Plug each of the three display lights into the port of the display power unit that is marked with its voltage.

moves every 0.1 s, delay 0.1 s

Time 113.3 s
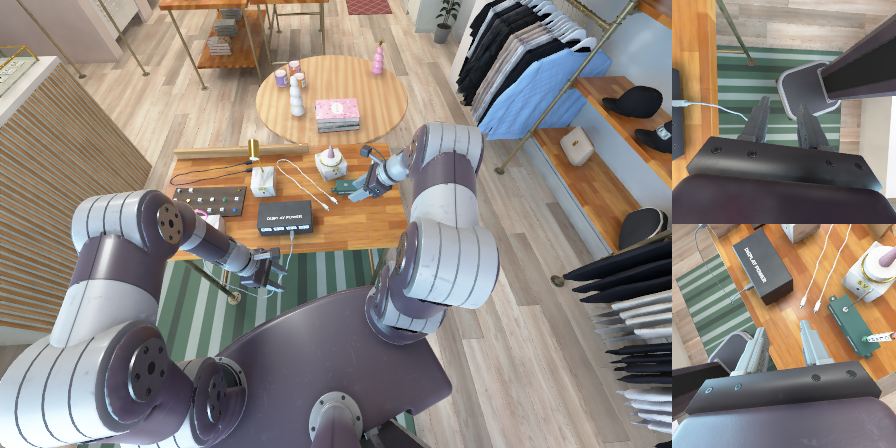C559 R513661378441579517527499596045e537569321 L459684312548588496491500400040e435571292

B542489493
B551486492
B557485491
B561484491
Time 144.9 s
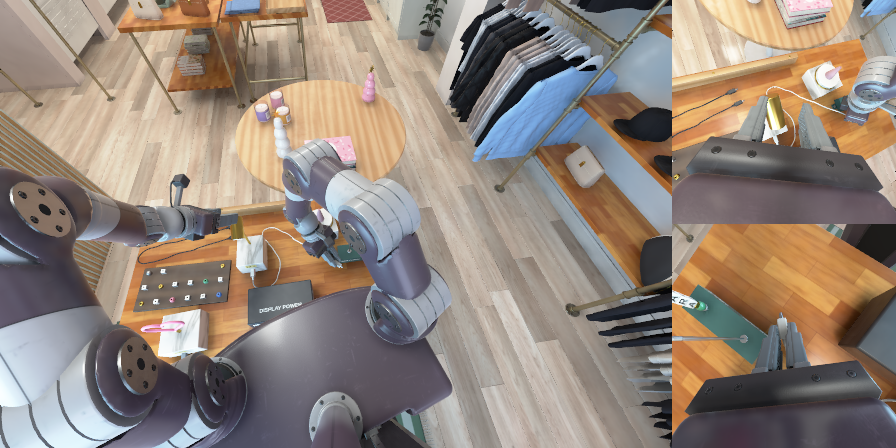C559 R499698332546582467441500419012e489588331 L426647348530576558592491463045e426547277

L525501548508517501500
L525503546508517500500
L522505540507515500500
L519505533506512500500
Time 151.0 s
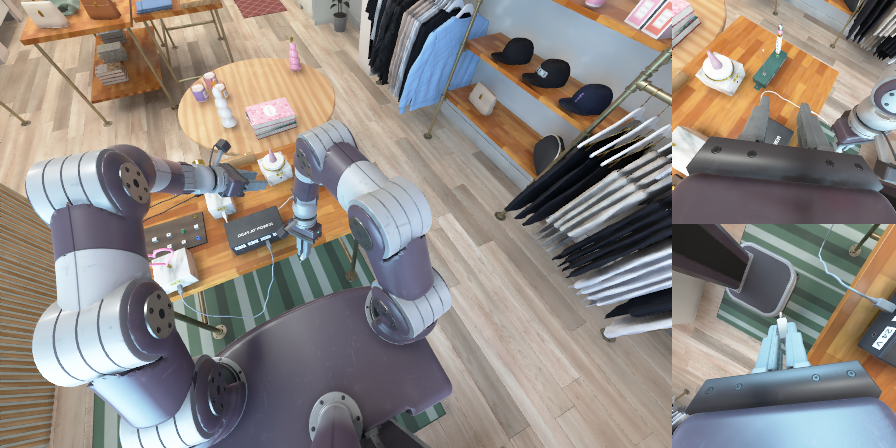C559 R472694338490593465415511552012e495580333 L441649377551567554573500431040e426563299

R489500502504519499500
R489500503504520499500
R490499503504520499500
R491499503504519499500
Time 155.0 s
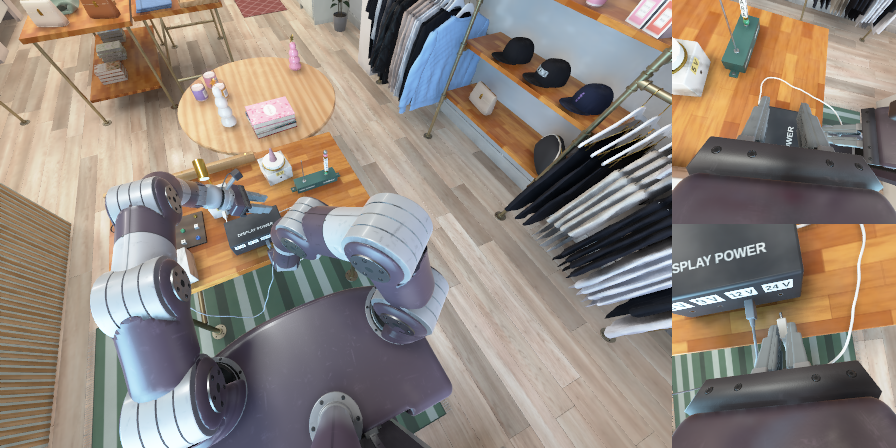C559 R452709350476582552591500542012e487598306 L440681377567567532544499410040e418592314

L506518496
L503510498
R501502500
hold
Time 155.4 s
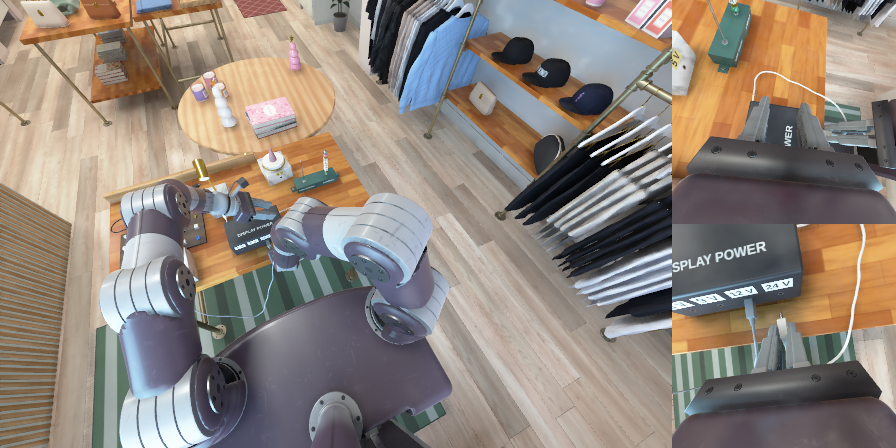C559 R451709350476582552591500542012e487598307 L442688376568567530541499409040e418599315

L501500499
L501501499
R500500502 L502507500501500500500
R500501504501500501500 L502514501
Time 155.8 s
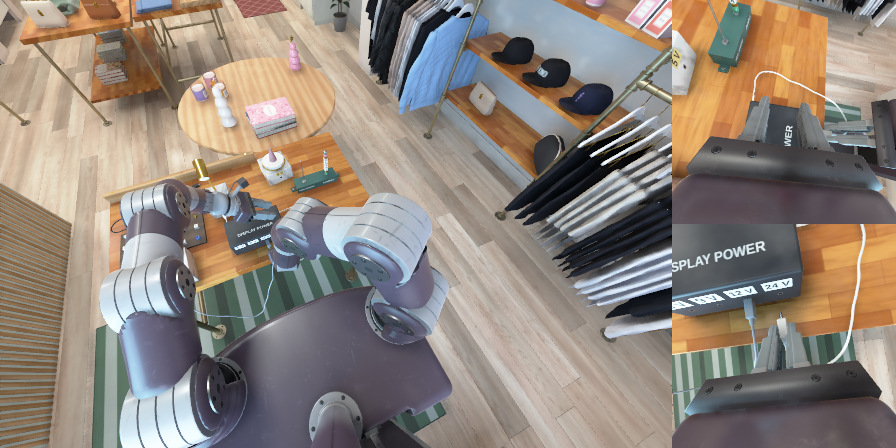C559 R452709350476582552591500542012e487598307 L442688376568567531542500409040e418598315

R499501506 L502517501
R499501507 L502516500
R498500508 L501513500
R498500508 L501510499
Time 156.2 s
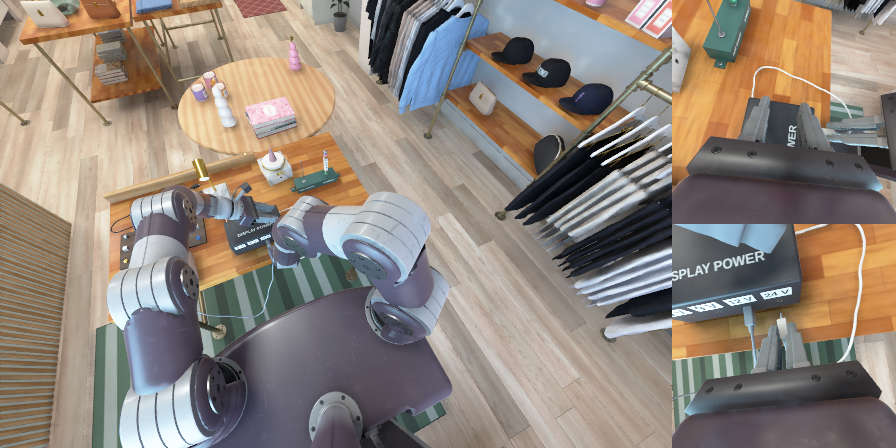C559 R451709353476582552591500542012e487599308 L442694376568567531541500409040e418604316

R498500507 L500508499
R498501507 L500508499
R498501506 L501506499
R498501505 L501505499500500501500
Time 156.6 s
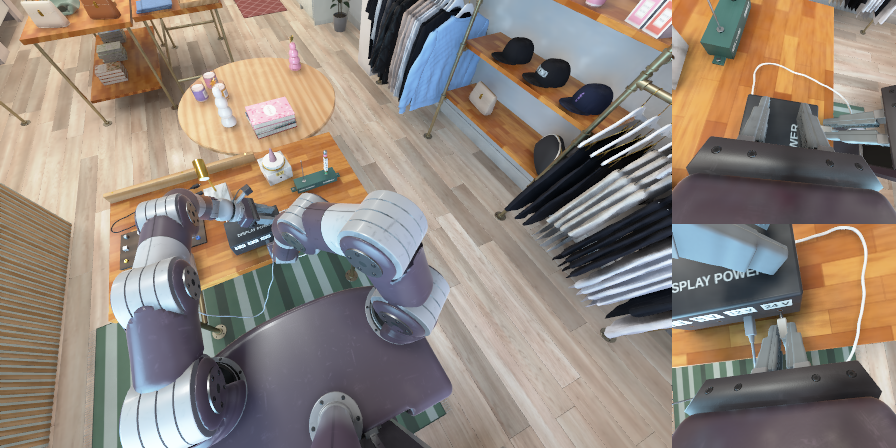C559 R450709356476582552591500542012e487600310 L442697377568566531541500409040e418607316

R498501504 L501505499
R498501504
R498500504
R498500504
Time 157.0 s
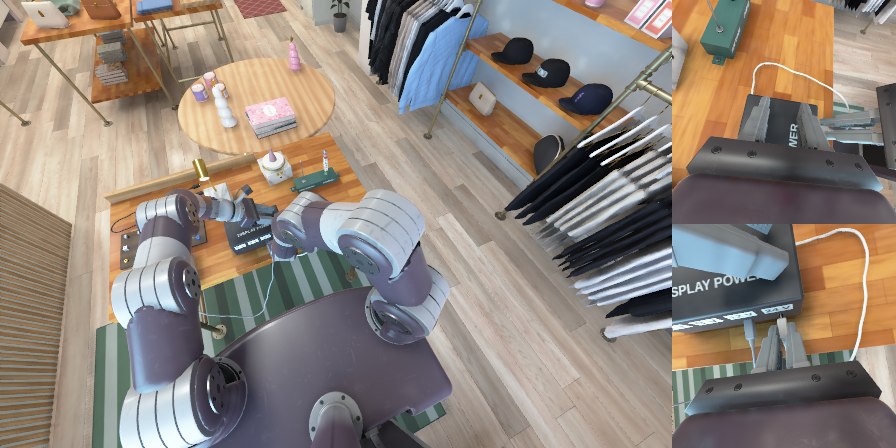C559 R449709358476582552591500542012e486600312 L442697377568567531542500409040e418607317

hold
hold
R497500506 L501508499
R496499508 L502510498
R495499510 L502512497
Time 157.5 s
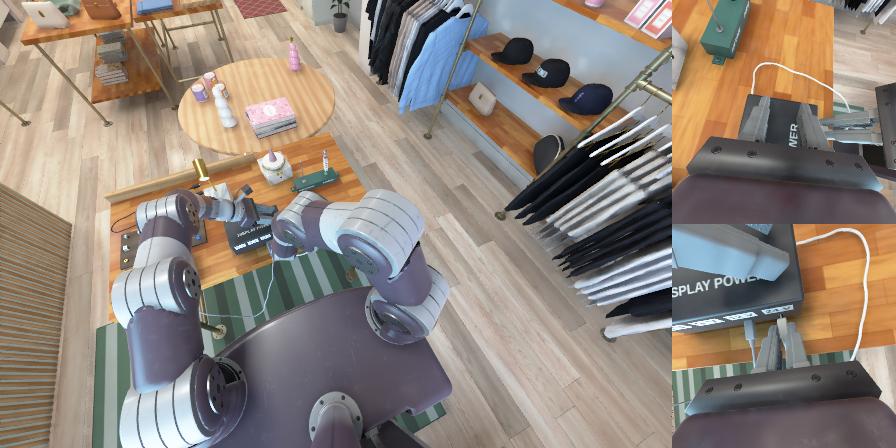C559 R449709359476582551591500542012e486600312 L442697377568566531542500409040e418608317

R494499513502501501500 L502514497
R493499515 L501515498
R493499516
R494498513 L502515500
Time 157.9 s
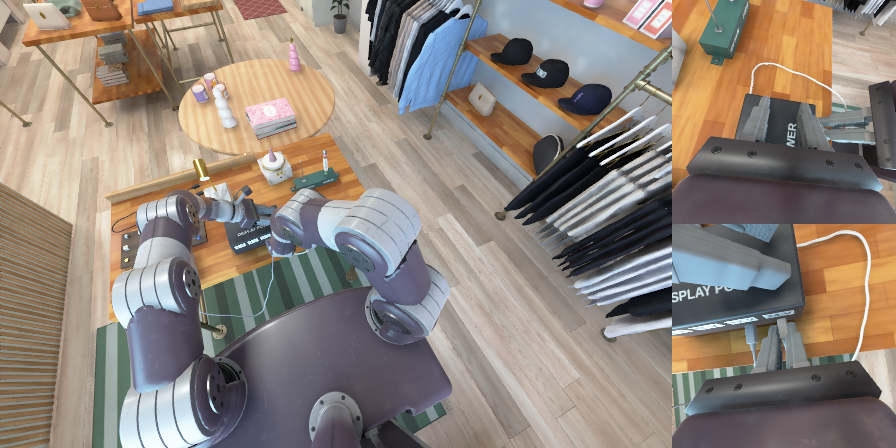C559 R448709361477583551591500542012e485600315 L442697378568566532542500409040e417608318

hold
hold
hold
R497499508 L501512499
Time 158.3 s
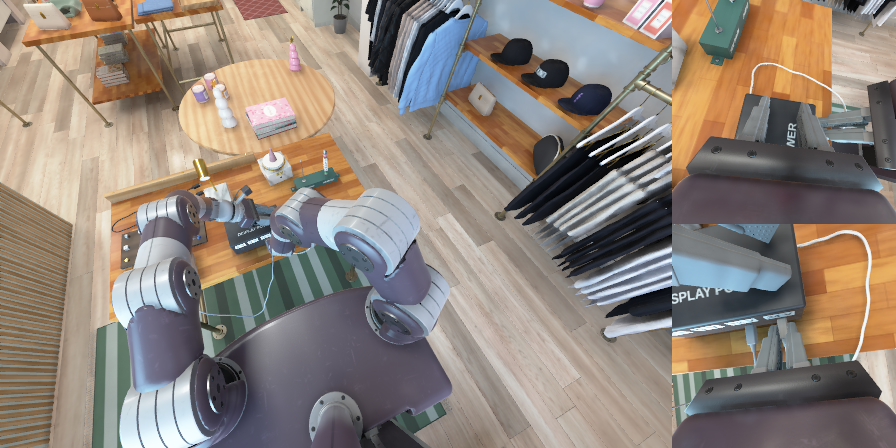C559 R448709361477583550591500542012e485600315 L442696378569566532542500409040e417609319

R499499504 L501510499
R500499501 L501509500
R501500499 L502508499
hold
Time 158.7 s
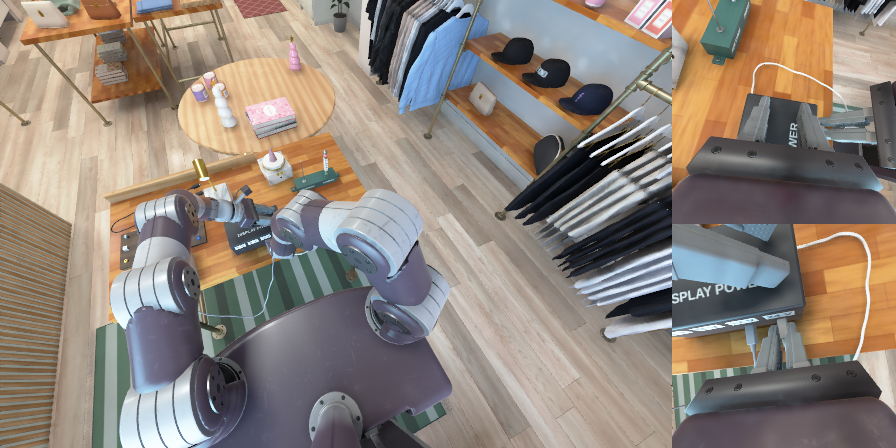C559 R448709359476582552591500542012e486600312 L442696377568566531542500409040e418607317

R501499499
hold
hold
R501499499501500500518
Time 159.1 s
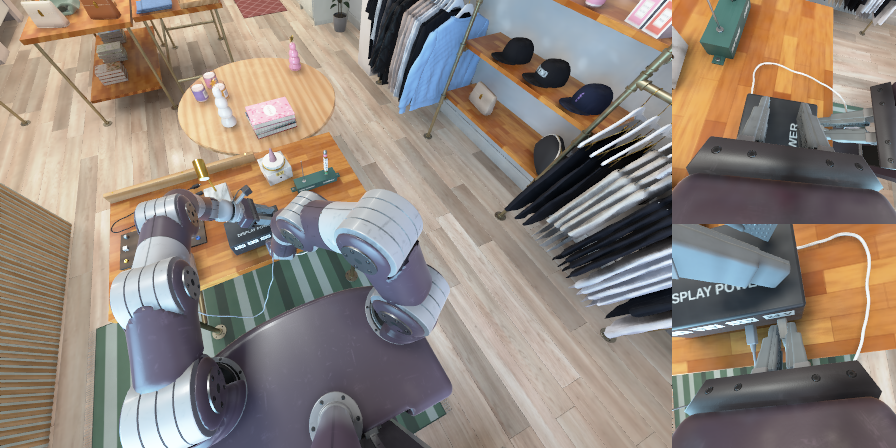C559 R448709359476582552591500541012e486600312 L442696376568566531542500409040e418607316

hold
hold
hold
L498504497
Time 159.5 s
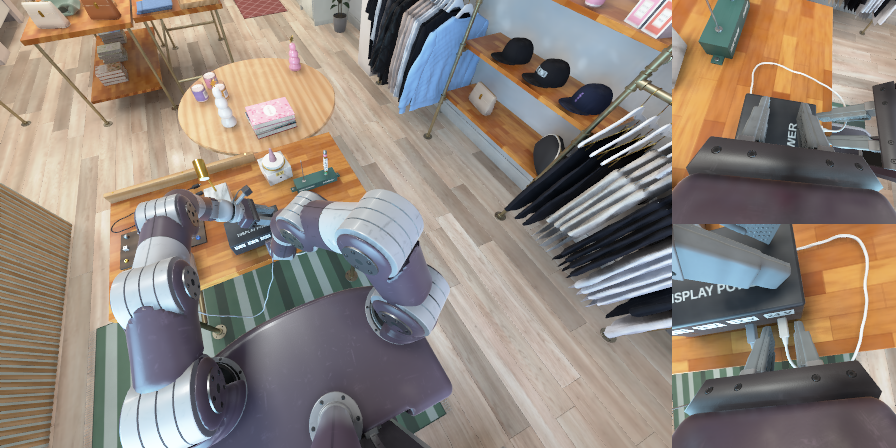C559 R448708359476581553591500541030e486600312 L442697377568566531542500409040e418607317

L492497494
R501499499 L483487491
R501493498 L475476488501499501500
R501486497 L468473483
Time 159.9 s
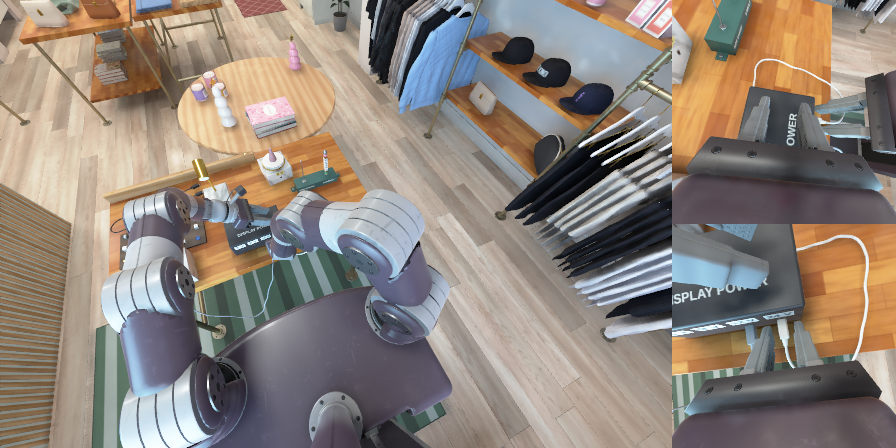C559 R449708358476582553591500541030e486600311 L437693373567567531542500409040e416604314

R502480497 L463472480500498500500
R502476497 L458474479
R502473497 L456476478500498500500
R502473496500501500500 L456477477500497500500
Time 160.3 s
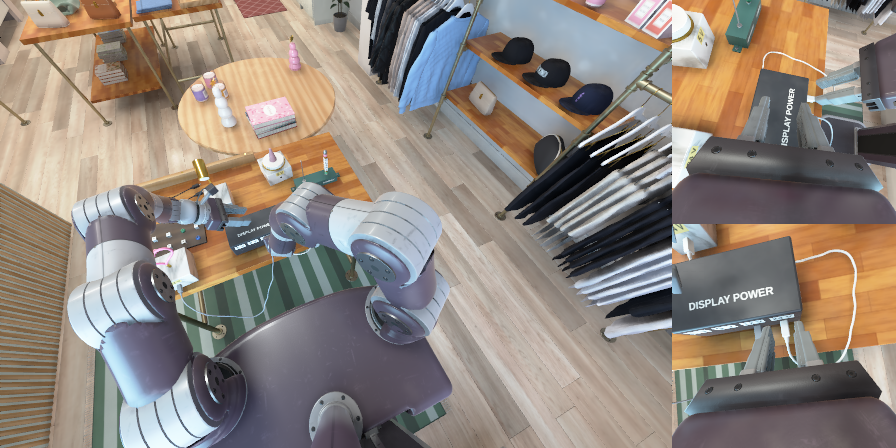C559 R449698358476581553591500541030e488592310 L421681366566567534544501410040e407593309

R503472494 L455477477
R503472495 L455479477499498499500
R503472497 L454480477499498499500
R501474502 L457483478
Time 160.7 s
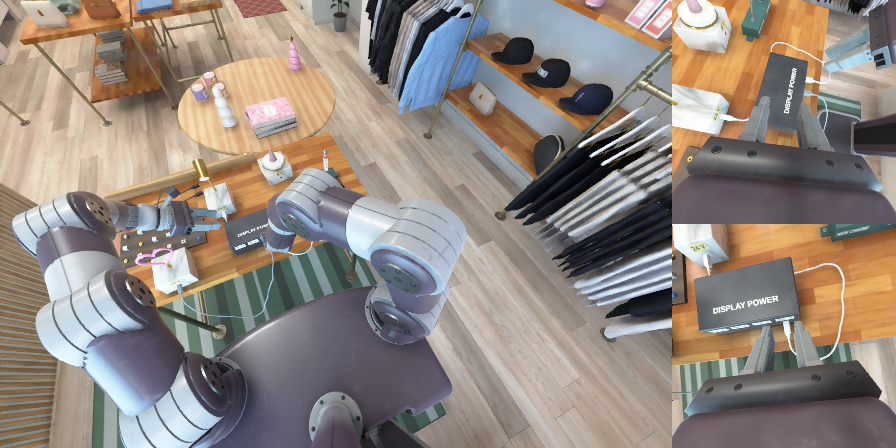C559 R450686356476581553591500541030e491581307 L402672356566566537548501412040e397586300

R499479506 L462487481500499500500
R498485508 L470492485
R498489506 L477496489
R499493503 L486499493
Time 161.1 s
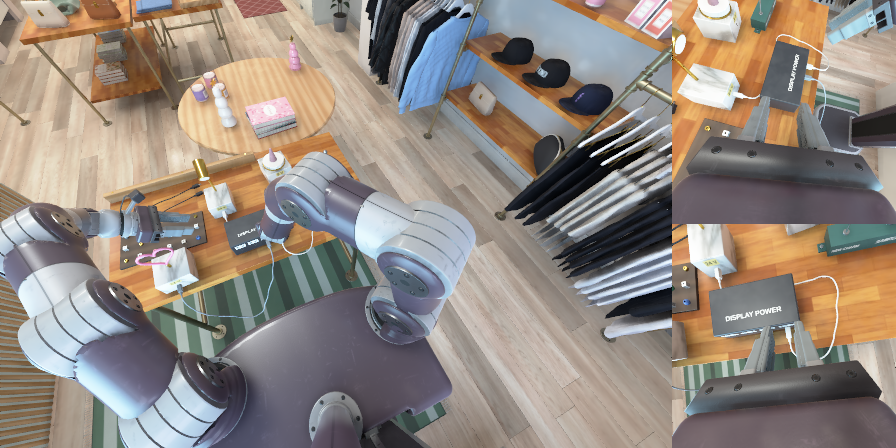C559 R449678358476581553591500541030e492573307 L387667349565566537549501413040e389586293

L494500497
hold
hold
hold
hold
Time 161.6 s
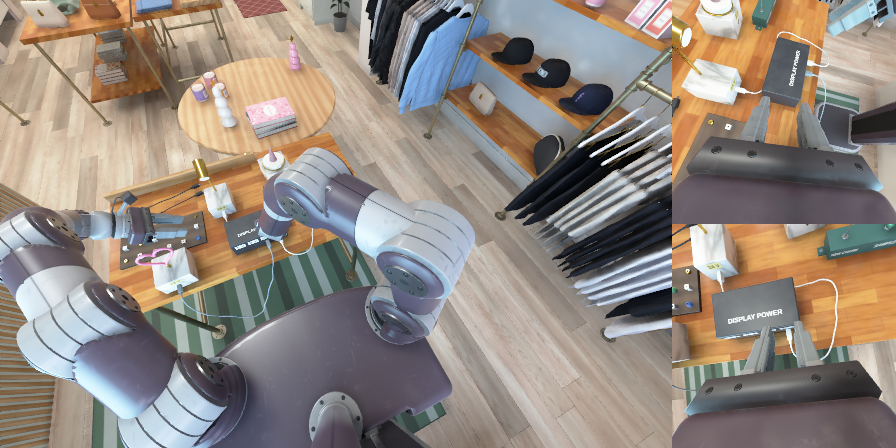C559 R449676359476581553591500541030e492571307 L384667348565566537549500413040e388587292

hold
L502500499
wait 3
L501500500 B503501499
B510504496
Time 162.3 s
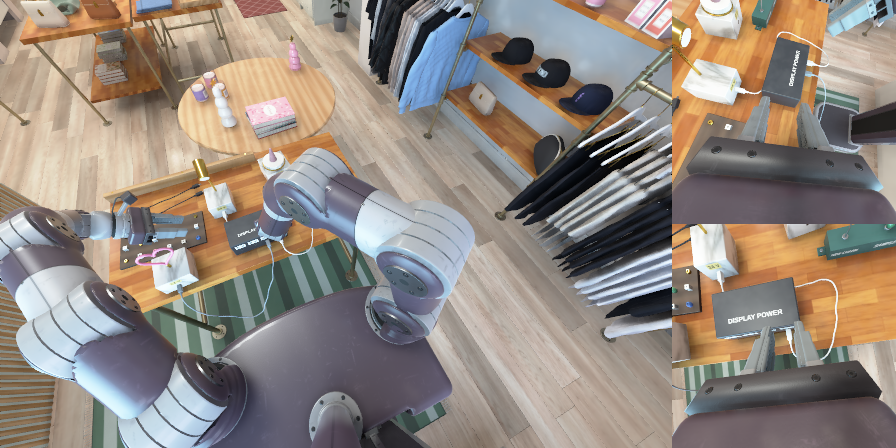C559 R449676359476581553591500541030e492571307 L384667348565566537549500413040e388587292

B521508492
R499502502499499500500 B532512489
B543516485
B551519482
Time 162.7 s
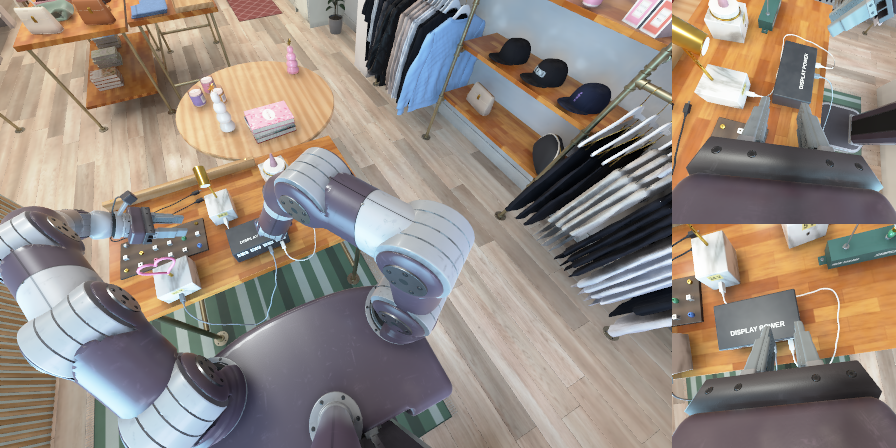C559 R448676359476581553591500542030e492571307 L384666349565566538549501413040e388587291

B557521479
B561522478
B563522477
B562522478
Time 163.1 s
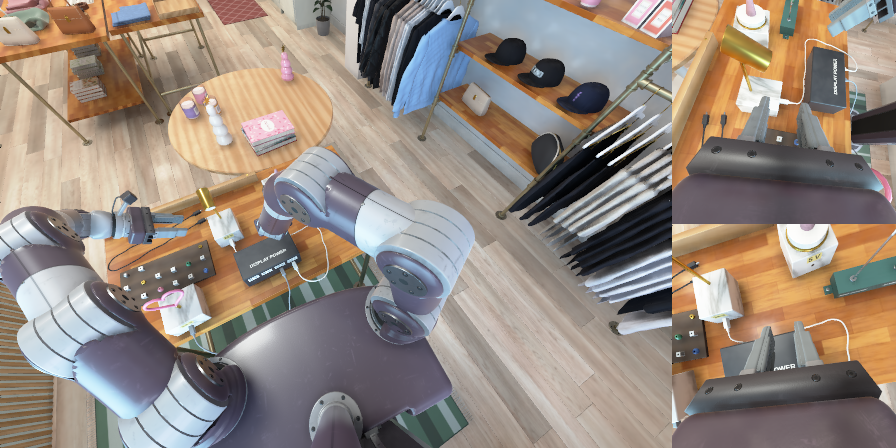C559 R449676359476582552591500542030e494571305 L384667348565566537549500413040e390587289

B558521479
R503500498 B554520480
B546517483
B539515486
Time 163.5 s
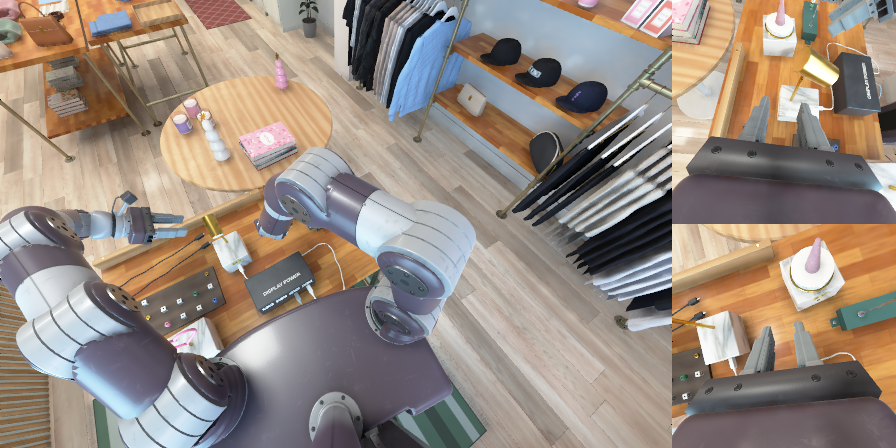C559 R449676358476582552591500542030e493571306 L385667348565566537549500413040e389587291

B528511490
B517507494
hold
hold
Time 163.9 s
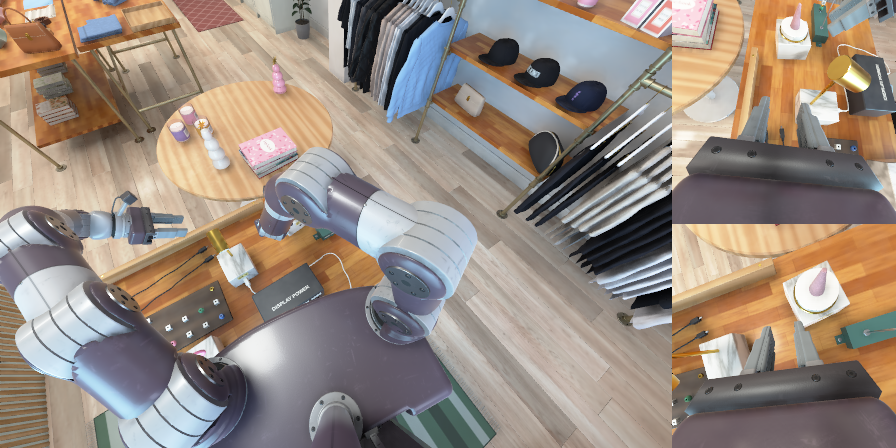C559 R450676358476582552591500542030e494571305 L385667347565566537549500413040e389586290

hold
hold
hold
hold
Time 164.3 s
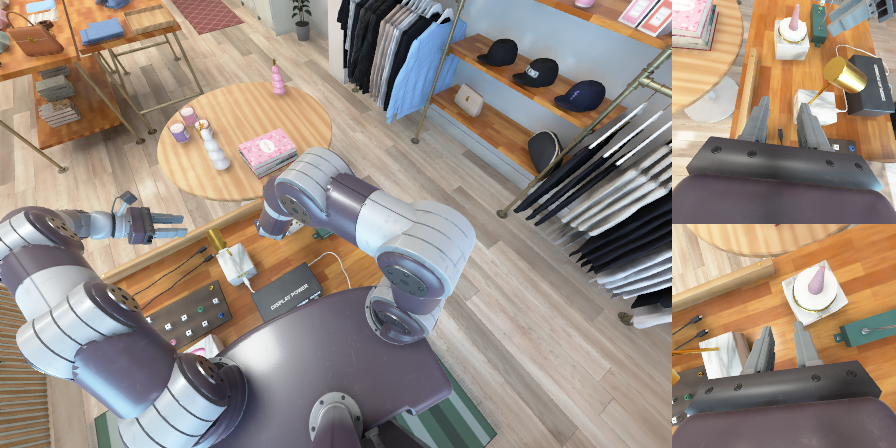C559 R449676359476582552591500542030e492571308 L384666348565566537549501413040e387587292

hold
hold
hold
hold
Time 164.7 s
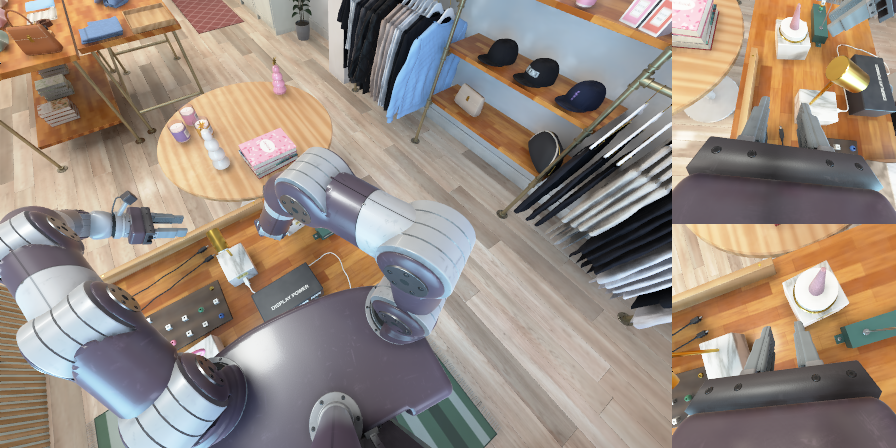C559 R449676359476582552591500542030e492571307 L384666348565566537549501413040e388587292

L501508498500498500505
L501517496500496500500
L501528494500495499500
L500536494501494499500
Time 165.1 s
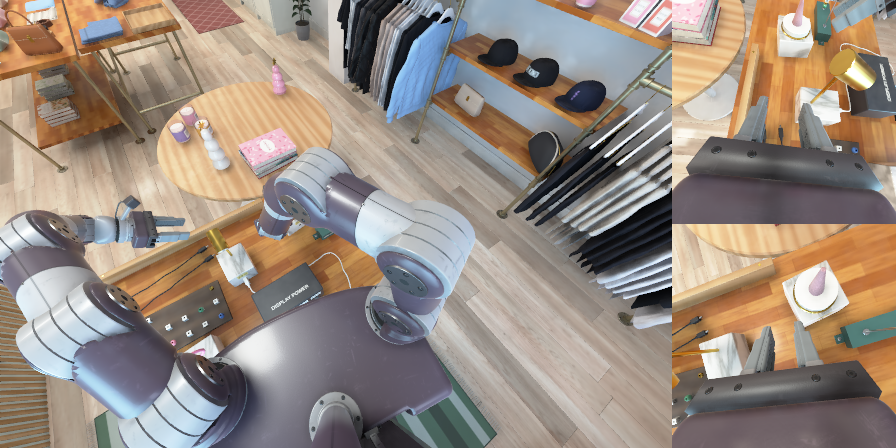C559 R449676359476582552591500542030e492571307 L384671347564566540552500415045e387588291

L500544493500492499500
L500547492500492500500
L500543493500493500500
L500536495501495500500
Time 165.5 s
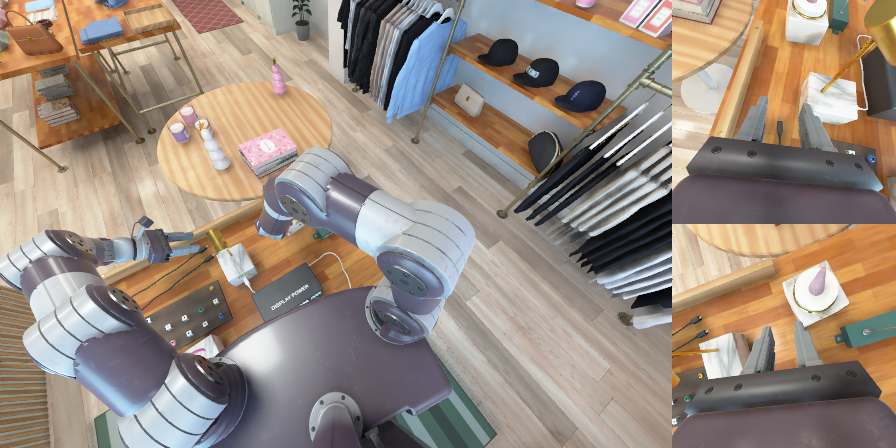C559 R449676359476582552591500542030e492571307 L384689344561564546560499420045e384599291

L500528497
L501521498500498501500
L501511499
hold
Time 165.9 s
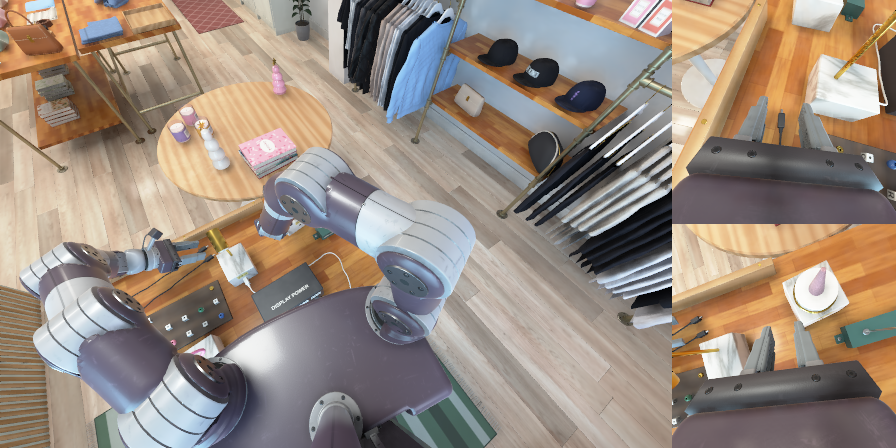C559 R449676359476582552591500542030e493571307 L384700343559564549564500423045e383608290

L501500500
hold
L501502500500500500487
L500508498500497500500
L500515495500495500500
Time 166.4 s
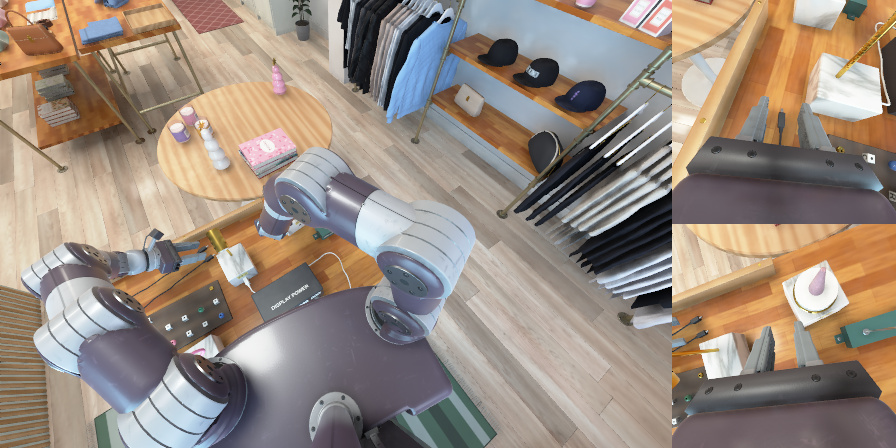C559 R449676359476582552591500542030e492571307 L384700343559564549564500423032e383609290

L500522495500495500500
L500525496501496500500
L500524498
L500518499500499501500
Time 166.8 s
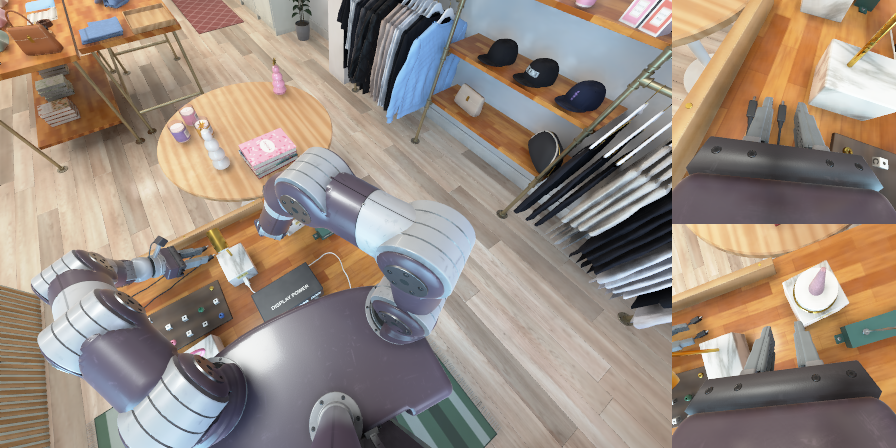C559 R449676359476582552591500542030e492571307 L383708342556564553568500427032e382615289

L501513499
L501509500
L501506500
L500504500500499500468
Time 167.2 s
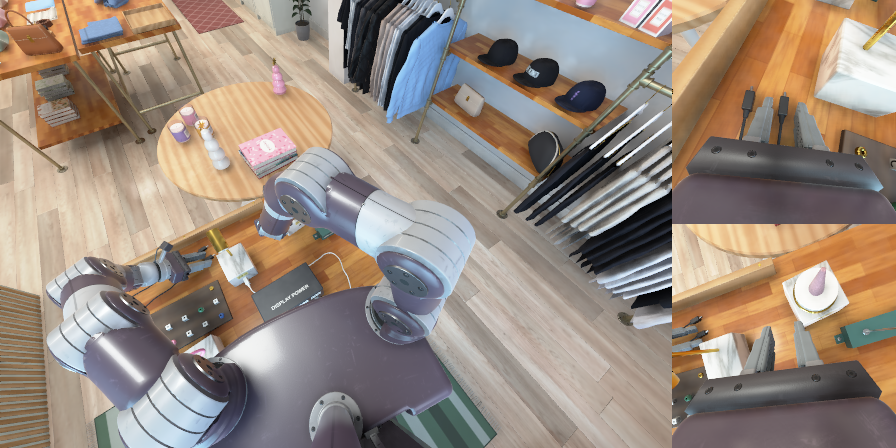C559 R449676359476582552591500542030e492571307 L384714341556564553569500428032e383621288

L500505500
L500505501500500501500
hold
hold
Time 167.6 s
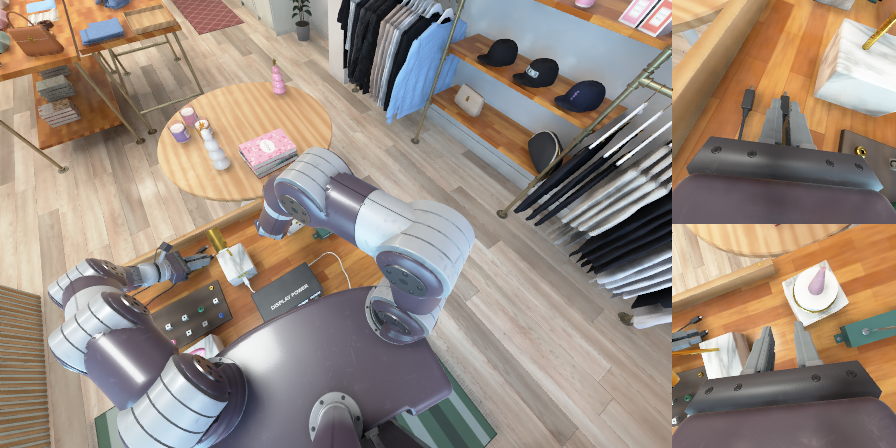C559 R448676359476582552591500542030e492571308 L383714342556564553569500428012e382622289

hold
R501496507499497499515 L502496503
R501490515499494499500 L504486506
R501486523498490499500 L508474513500501501500
R503484528498487498500 L515468519500502500500
